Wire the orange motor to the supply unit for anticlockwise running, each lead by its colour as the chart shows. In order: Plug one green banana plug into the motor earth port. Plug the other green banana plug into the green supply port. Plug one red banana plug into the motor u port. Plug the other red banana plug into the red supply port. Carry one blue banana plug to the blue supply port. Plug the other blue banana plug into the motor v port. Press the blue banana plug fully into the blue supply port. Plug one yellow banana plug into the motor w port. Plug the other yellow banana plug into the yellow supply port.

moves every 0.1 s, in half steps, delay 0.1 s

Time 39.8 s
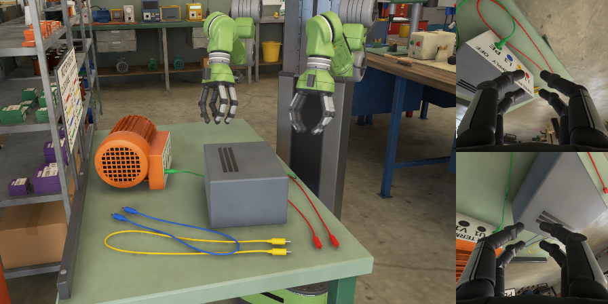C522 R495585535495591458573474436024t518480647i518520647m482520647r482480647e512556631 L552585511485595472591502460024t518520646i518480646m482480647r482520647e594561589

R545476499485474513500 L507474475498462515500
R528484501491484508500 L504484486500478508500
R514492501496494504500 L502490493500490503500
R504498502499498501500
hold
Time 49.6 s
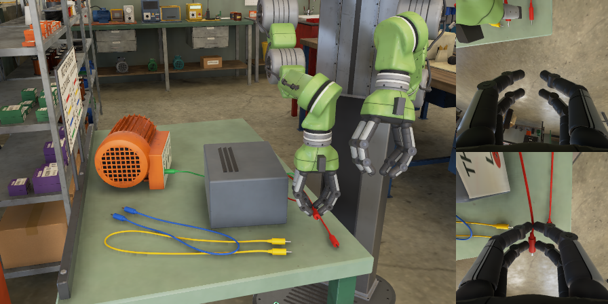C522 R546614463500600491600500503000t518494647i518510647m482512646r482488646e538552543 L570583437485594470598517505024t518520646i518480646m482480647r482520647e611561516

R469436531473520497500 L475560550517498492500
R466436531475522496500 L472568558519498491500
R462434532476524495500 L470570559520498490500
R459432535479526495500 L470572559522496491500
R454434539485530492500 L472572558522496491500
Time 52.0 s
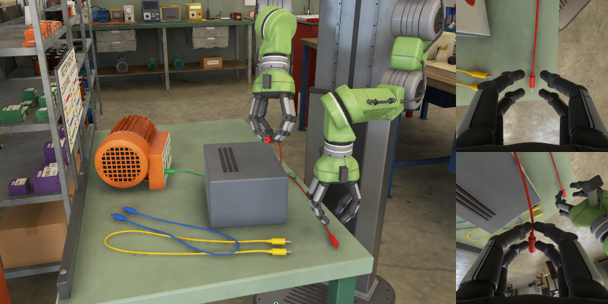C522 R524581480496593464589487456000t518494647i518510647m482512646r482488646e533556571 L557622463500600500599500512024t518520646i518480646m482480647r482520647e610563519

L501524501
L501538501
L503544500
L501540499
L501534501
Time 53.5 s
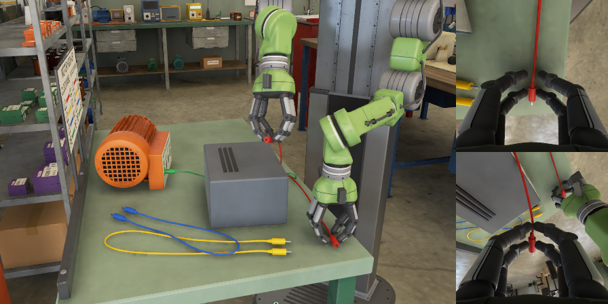C522 R524581480496593464589487456000t518494647i518510647m482512646r482488646e533556571 L557634462500600500599500512012t519515646i518486646m482486647r482515647e610563518

Lt500496500i500505500m500505500r500495500
Lt500495500i500505500m500503500r500499500
Lt500495500i500504500m500501500
Lt500495500i500505500
Lt500495500i500505500
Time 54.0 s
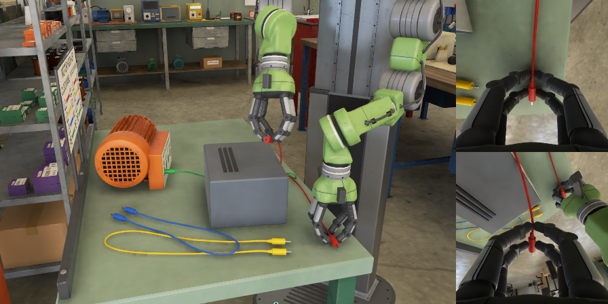C522 R524581480496593464589487456000t518494647i518510647m482512646r482488646e533556571 L557634462500600499599500512002t519510647i518491646m482487647r482514647e610563518

Lt500495500
Lt500494500i500506500
Lt500496499i500507499
Lt500495498i500506497m500506498r500494498
Lt500491496i500512495m500511496r500489496
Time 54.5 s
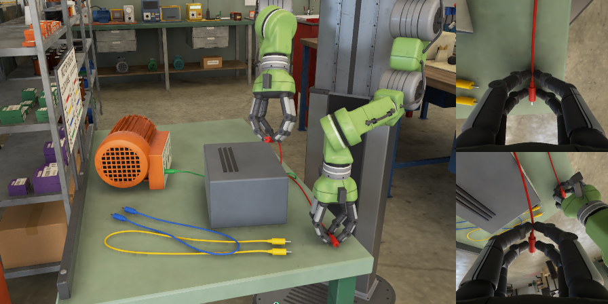C522 R524581480496593464589487456000t518494647i518510647m482512646r482488646e533556571 L557634462500600500599500512001t519509648i518492648m482487647r482514647e609563518

Lt500488494i500516492m500515494r500485494
L504504504t500488495i500516493
L504488504
L504460502499504499500
L501430499497508500500
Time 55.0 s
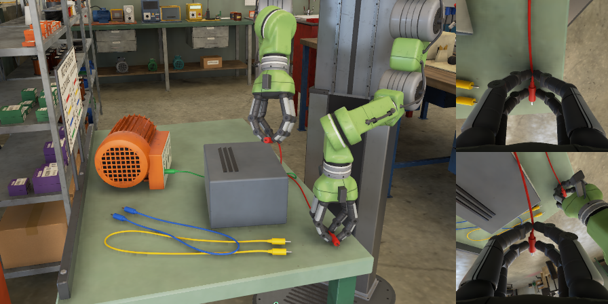C522 R524581479496593464589487456000t518494647i518510647m482512646r482488646e533556571 L558631462500600500599500511000t518508647i518492647m482489647r482513647e610563519

L512416495494512500500
L522408483492518497500
L538412468490522495500
L555424453489528497500
R504500502 L564438442488530495500
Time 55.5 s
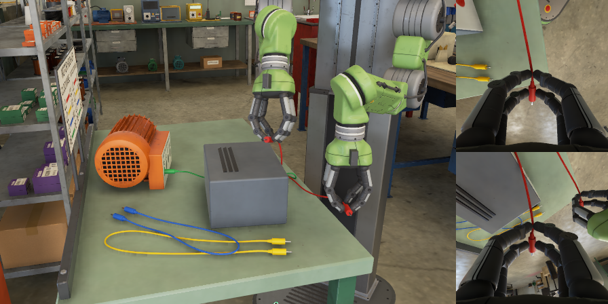C522 R524581480496593464589487456000t518494647i518510647m482512646r482488646e533556571 L564610457501600493600499496000t518508647i518492647m482489647r482513647e611563520

R513498502500504497500 L568446436488532492500
R529496506500510494500 L571450436486530491500
R549496507501514489500 L573452434486530491500
R565496509499520484500 L574452436486530491500
R579494510501524480500 L575452437488530489500
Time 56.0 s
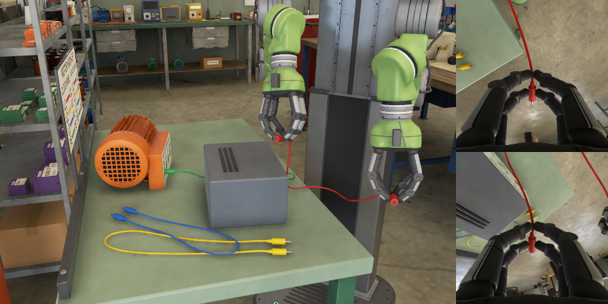C522 R534580481500593464583480447000t518494647i518510647m482512646r482488646e534557572 L585595437503598480593490465000t518508647i518492647m482489647r482513647e612561516

R587494513502526479500 L577452442488530489500
R589494512504528480500 L579452447486530488500
R587494510504528480500 L580450452486530488500
R586492511503526479500 L582448456487530485500
R587494513503526479500 L583448458487530485500
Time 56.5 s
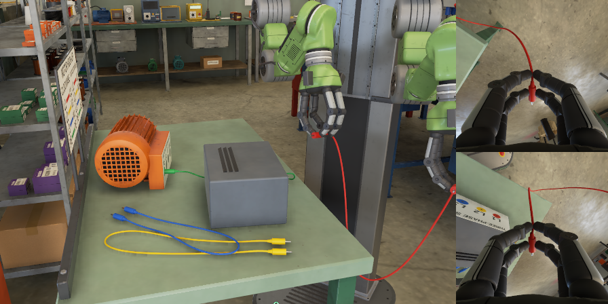C522 R558579484508594466561469427000t518494647i518510647m482512646r482488646e536557570 L607582423505594468578476442000t518508647i518492647m482489647r482513647e614558510

R587494513504528478500 L581448459487530485500
R581494513505526479500 L582446456485532484500
R570494509504522483500 L580448455487530482500
R553496508504516486500 L576450456488528484500
R535496506502510490500 L566454459488524484500
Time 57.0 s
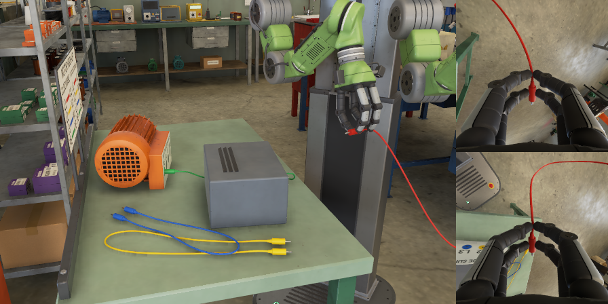C522 R577577486514593467540464416000t518494647i518510647m482512646r482488646e540558568 L627569411507590457557461428000t518508647i518492647m482489647r482513647e617556504

R518496505502506496500 L550464469491518487500
R504498504500502497500 L531476480495512491500
L516484491497506494500
L507492499497502497500
hold
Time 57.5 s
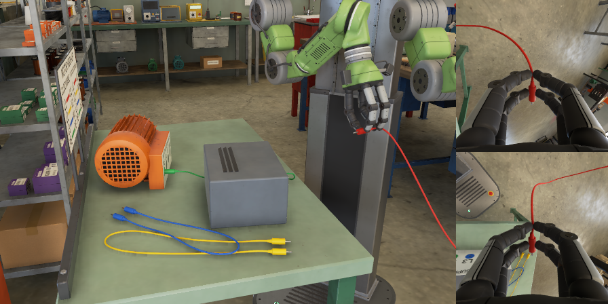C522 R581577487517593467535464414000t518494647i518510647m482512646r482488646e541558567 L638562404509587451543452424000t518508647i518492647m482489647r482513647e621553497

hold
hold
hold
L497498503
R500498503 L496498504
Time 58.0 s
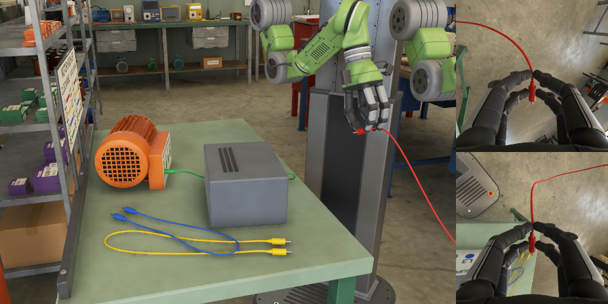C522 R581577487517593467535464414000t518494647i518510647m482512646r482488646e541558567 L638562404509586450544452424000t518508647i518492647m482489647r482513647e621553497

hold
hold
hold
hold
hold
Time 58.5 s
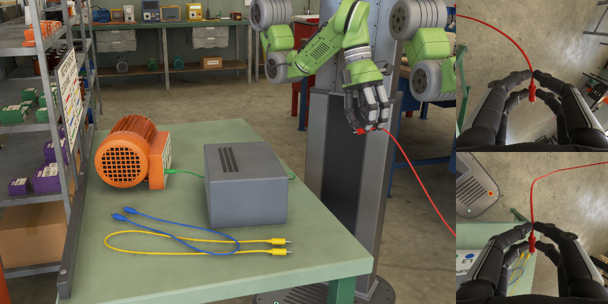C522 R581577487517593467535464414000t518494647i518510647m482512646r482488646e541558567 L637562404509586450544452424000t518508647i518492647m482489647r482513647e621553497

hold
hold
hold
hold
hold
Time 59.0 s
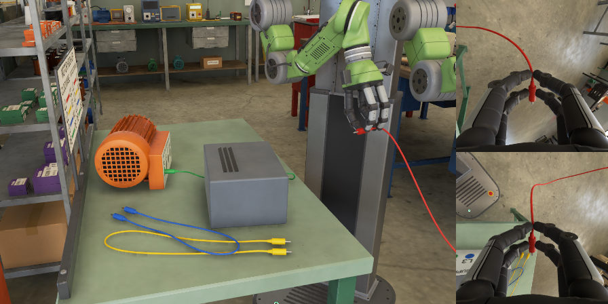C522 R581577487517593467535464414000t518494647i518510647m482512646r482488646e541558567 L637562404509586450544452424000t518508647i518492647m482489647r482513647e621553497

hold
hold
hold
hold
hold
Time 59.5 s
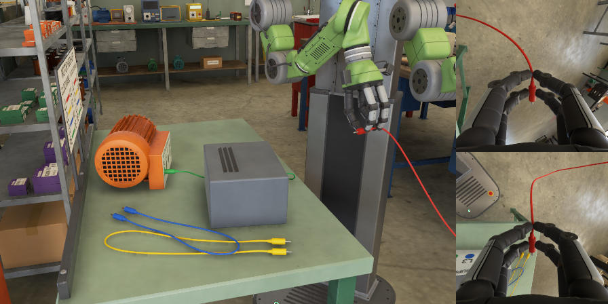C522 R581577487517593467535464414000t518494647i518510647m482512646r482488646e541558567 L637562404509586450544452424000t518508647i518492647m482489647r482513647e621553497

hold
hold
hold
hold
hold
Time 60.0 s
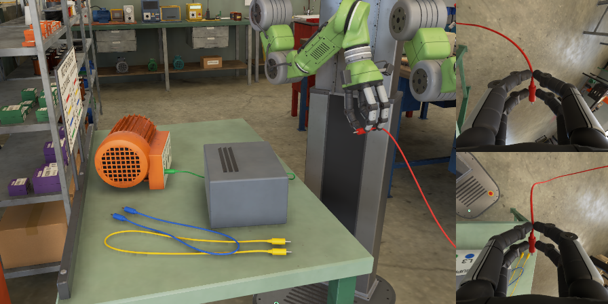C522 R581577487517593467535464414000t518494647i518510647m482512646r482488646e541558567 L637562404509586450544452424000t518508647i518492647m482489647r482513647e621553497

B497495496
B492486488
B485476478
B478466469
B472458462
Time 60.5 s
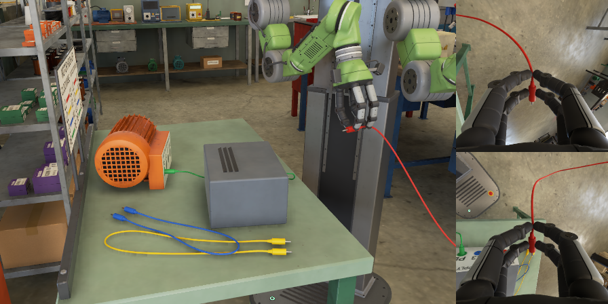C522 R574578493515593467531464412000t518494647i518510647m482512646r482488646e538558574 L627563408506587451540452422000t518508647i518492647m482489647r482513647e616553502

B469452457
B466448454
B464446452
B465447452
B467451454
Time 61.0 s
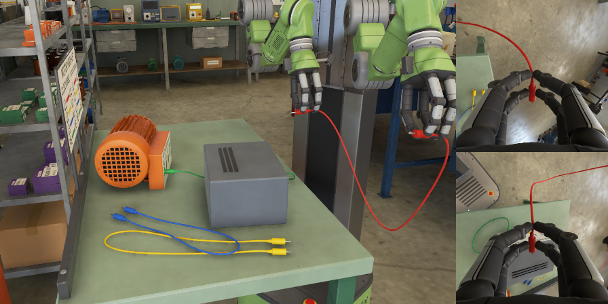C522 R547577532509593464514464408000t518494647i518510647m482512646r482488646e527558619 L583562439497586450525452416000t518508647i518492647m482489647r482513647e589553533

B470455458
B475461465
B481469472
B487479481
R503502490502500501500 B493489490
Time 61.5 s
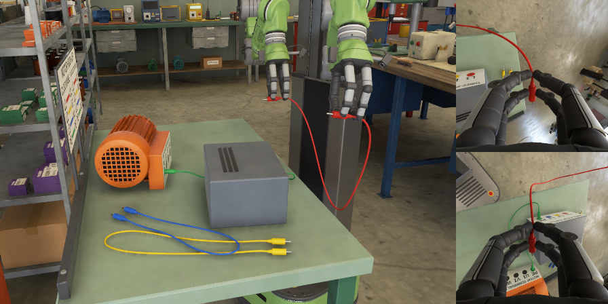C522 R534577560504593463503463407000t518494647i518510647m482512646r482488646e525558648 L558561464491586450514451414000t518508647i518492647m482489647r482513647e576553554

hold
hold
hold
hold
hold
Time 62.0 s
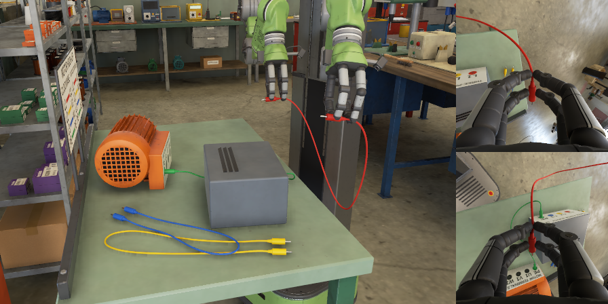C522 R535577558504593464503464407000t518494647i518510647m482512646r482488646e525558648 L558563461491587451514452413000t518508647i518492647m482489647r482513647e576553555

B500500500
hold
hold
R502500496 L502502496
hold
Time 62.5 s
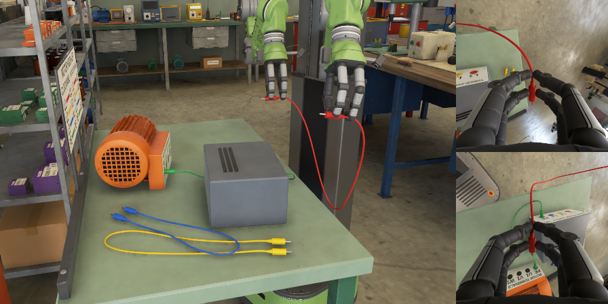C522 R535577559504593464503464407000t518494647i518510647m482512646r482488646e525558648 L558562462491586450514452413000t518508647i518492647m482489647r482513647e576553555

hold
hold
hold
hold
hold
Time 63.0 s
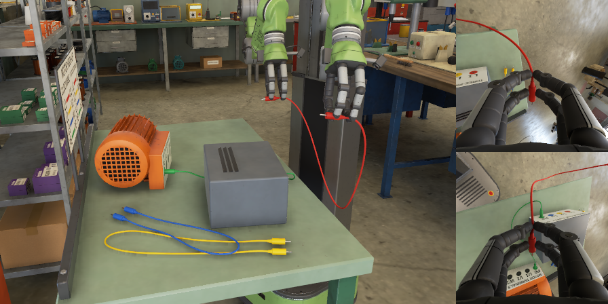C522 R535577560504593464503464407000t518494647i518510647m482512646r482488646e525558648 L558562463491586450514452413000t518508647i518492647m482489647r482513647e576553555

hold
hold
hold
hold
hold
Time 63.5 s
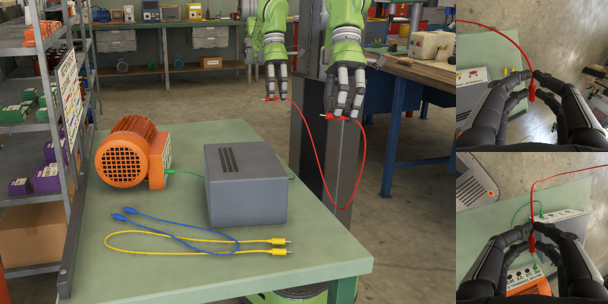C522 R535577559504593464503464407000t518494647i518510647m482512646r482488646e525558648 L558563462491586451514452413000t518508647i518492647m482489647r482513647e576553555

hold
hold
hold
hold
hold
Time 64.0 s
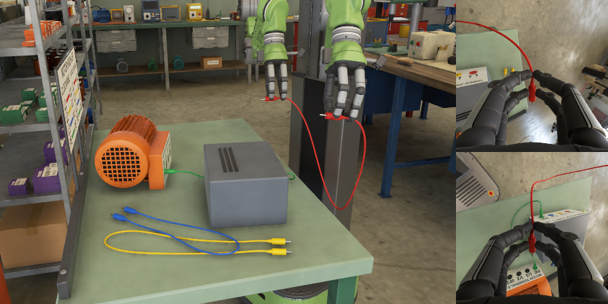C522 R535577559504593464503464407000t518494647i518510647m482512646r482488646e525558648 L558562462491586450514452413000t518508647i518492647m482489647r482513647e576553555

hold
R500510504502500501500t500513494i500482491m500487494r500513494 L502506510503500499500t500487494i500518491m500516493r500484493
R497526505508500502500t500515492i500478489m500483492r500517492 L503518517505500498500t500484492i500522489m500520491r500480491
R495552509514500503500t500516492m500482492r500518492 L501538528510500498500i500523488m500521490r500479490
R493574510521500504500i500477489 L501556537515500497500
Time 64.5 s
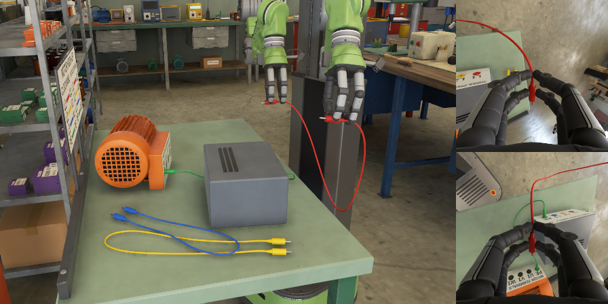C522 R534581560503595468503468405000t518495647i518510647m482511646r482488646e525558648 L558565465491588453513454412000t518508647i518492647m482489647r482513646e576553556

R489592512525500504500 L503572547518502496500
R484600514529500504500 L505580552521502495500
R467598512527500505500 L506586555522502496500
R447588511523500503500 L505586556522500496500
R422566507518500505500 L505586556522500496500
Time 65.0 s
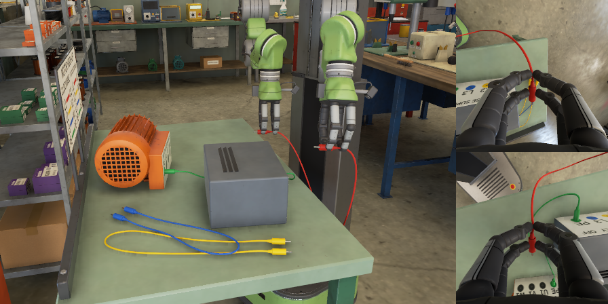C522 R526609563499600494504494400000t518495647i518510647m482511646r482488646e524559643 L559589479495596472511473404000t518508647i518492647m482489646r482513646e577558567

R405544505512500504500 L503586555523502494500
R394524504 L499586551522502496500
R391510502 L494586546522502496500
R389504501498500504500 L485582537520500497500
R390504500 L476576524515500497500
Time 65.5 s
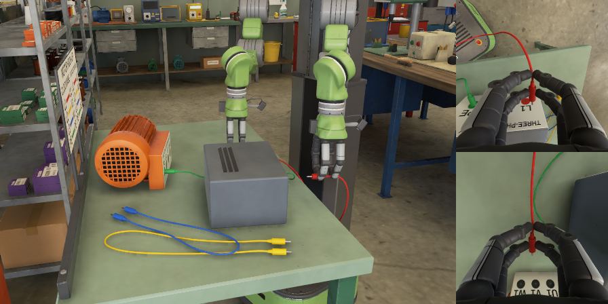C522 R498617563498600499504499400000t518495647i518510647m482511646r482488646e518558639 L558614492499600493509493401000t518508647i518492647m482489646r482513646e578560571

R391504498 L468562510510500498500
R393506494 L463548501507500499500
R410516478501500503500 L467528499
R429524459 L476512499502500501500
R455526448 L488502501
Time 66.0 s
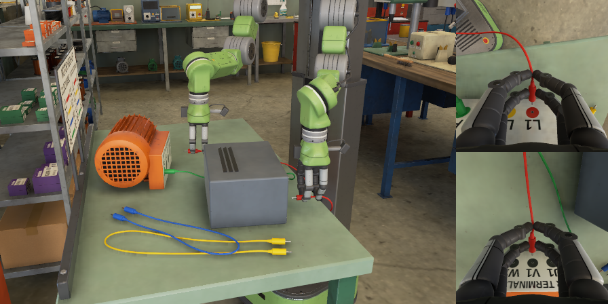C522 R472621558497600500504500400000t518495647i518510647m482511646r482488646e507553627 L549626493500600500509500400000t518508647i518492647m482489646r482513646e575560566

R476524445 L497498501
R489516456
R492508471
R497502487
hold
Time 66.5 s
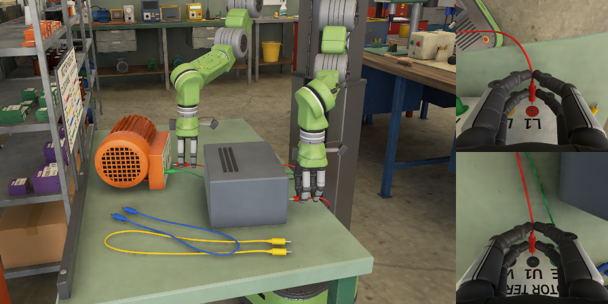C522 R467625548496600500504500400000t518495647i518510647m482511646r482488646e502546617 L549626493499600500509500400000t518508647i518492647m482489646r482513646e575560566

R501498503497498501500
hold
hold
hold
R495498502 L497496501
R487496503 L491494500
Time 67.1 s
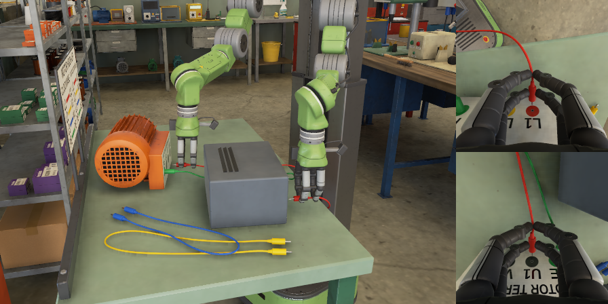C522 R467625548496600499505499400000t518495647i518510647m482511646r482488646e502546617 L549626493499600500509500400000t518508647i518492647m482489646r482513646e575560566

R487496504 L488496501
R487498503 L488498501
R490498502 L488498501
R490498502 L488496501
R489498503 L490498502
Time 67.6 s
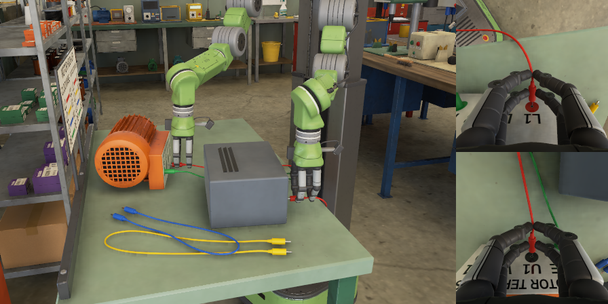C522 R464625547496600499504499400000t518495647i518510647m482511646r482488646e500544615 L546625492500600500509500400000t518508647i518492647m482489646r482513646e574560565

R489498503 L490498502
R492498503
R496498503
hold
L496498503
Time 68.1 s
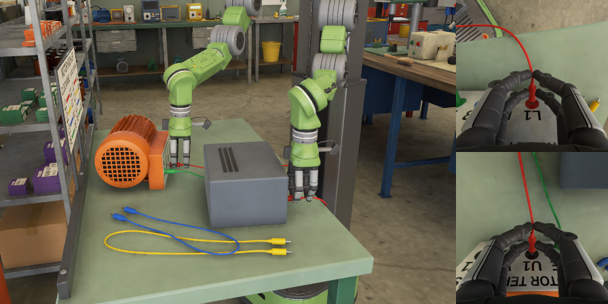C522 R462625547496600499504499400000t518495647i518510647m482511646r482488646e499543615 L544625492500600500509500400000t518508647i518492647m482489646r482513646e573560564

Rt500519490i500473485m500478489r500522489 Lt500481490i500527485m500525487r500475488
R492498503t500527483i500462474m500466479r500534479 L490498502t500472482i500539473m500536476r500463477
R486498502t500531479i500457468m500462474r500538474 L484498501t500469479i500543467m500541471r500459472
R481496502r500538474 L479496501t500469479r500459472
R477496502m500462474 L478496500
R472496501t500526482i500463474m500465477r500535477 L476496499
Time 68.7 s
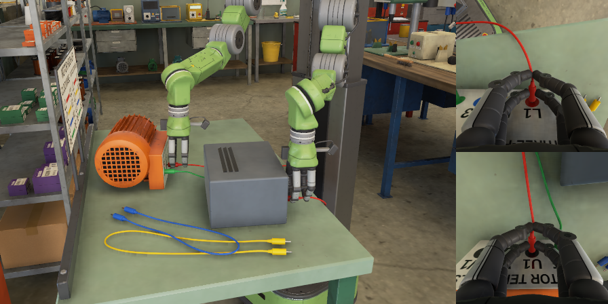C522 R461625547496600499505500400000t518497646i518507646m482510645r482489645e497542614 L543625492500600500509500400000t518507647i518493647m482490646r482512646e573559563

R472496501t500522486i500468479m500470482r500530482 L471496499
R475496501t500519489i500473484m500476487r500524487 L478496500
Rt500515492i500479489m500482491r500519491 L482494500
R488502501t500511495i500484493m500489496r500512495 L488496501
R496504503 L495498502
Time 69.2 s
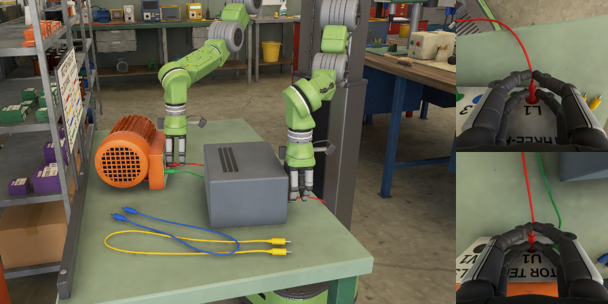C522 R459624547497600499505499400000t518497646i518507646m482508645r482490645e496541613 L542625492500600500509500400000t518507647i518493647m482490646r482512646e572559562

R500506504t501507497i500490496m500496499r500506498 L497498501
R503508504
Ri500490496m500496498 L495498502
Rt500506497m500497498r500505498
Ri500490496
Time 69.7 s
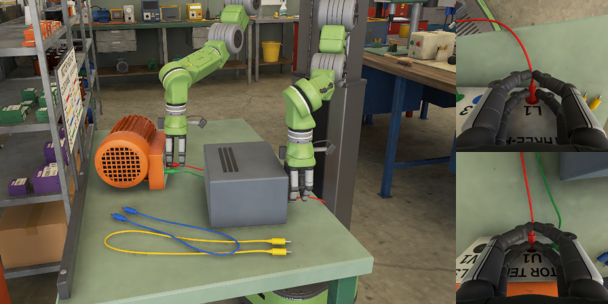C522 R459624547495600499504499400000t519497647i518508647m482508645r482490645e497542614 L542625492500600500509500400000t518507647i518493647m482490646r482512646e572559563

hold
Rm500497499
Rt500501498i500495497m500501500r500502499
Rt500491500i500505499m500507502r500495501
Rt500485500i500511500m500512502r500491502
Rt500486501i500512501m500512503r500490503
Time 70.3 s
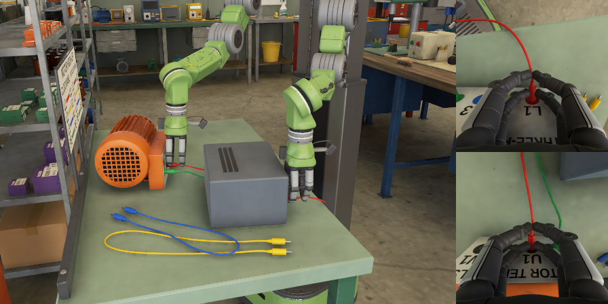C522 R459625547495600499504499400006t518489646i518511646m482513645r482486645e497542614 L542625492500600500509500400000t518507647i518493647m482490646r482512646e572559563

Rt500491500i500509501m500508501r500492502
Rr500497500
Rm500501500
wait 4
R500500504
hold
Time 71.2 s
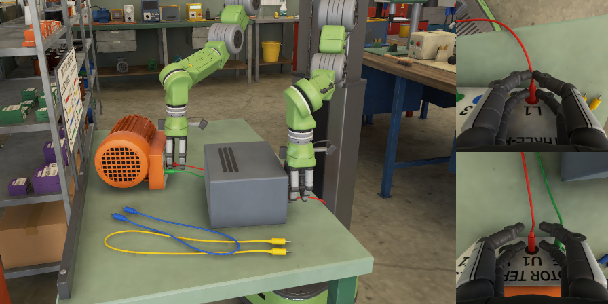C522 R459625547496600499505499400024t518480646i518520647m482520647r482480646e497542614 L542625492500600500509500400000t518507647i518493647m482490646r482512646e572559563

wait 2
Lt500473483i500539472m500537475r500462476
Lt500488492i500521487m500521489r500478489
Lt500506498i500496497m500499498r500499498
Lt500513500i500487500m500490501r500508501
Lt500513500i500485500m500490500r500509500
Lt500510502m500490501r500508501
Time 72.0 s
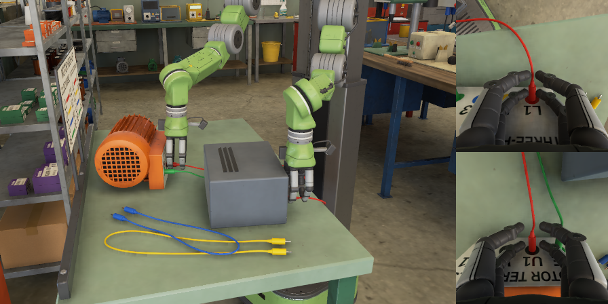C522 R459625548496600499505499400024t518480646i518520647m482520647r482480646e497542614 L541625492499600500509500400012t518515646i518487645m482485646r482516646e572559563

Lt500503500i500495500m500496500r500503500
Li500499500
R504492505 L505492503t500499500m500501500r500499500
R507482504 L508482502
R512464504 L512460504m500501500
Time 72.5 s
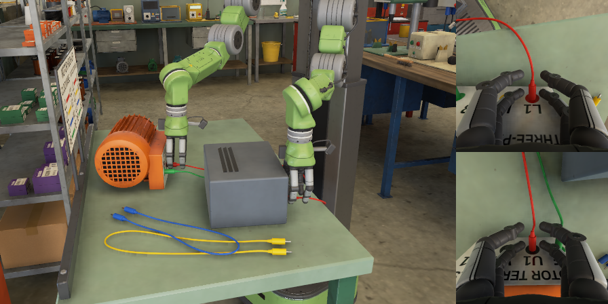C522 R460624548496600499504499400024t518480646i518520647m482520647r482480646e498543615 L542623492499600500509500400025t518521646i518479646m482479646r482520646e572559563

R516444504499502502500 L515434506497502501500
R513424505496504503500 L507412508496504503500
R504408509495506504500 L489400512496504507500
R490400515492508507500 L467400521493506510500
R477402522486512509500 L444412530492508512500
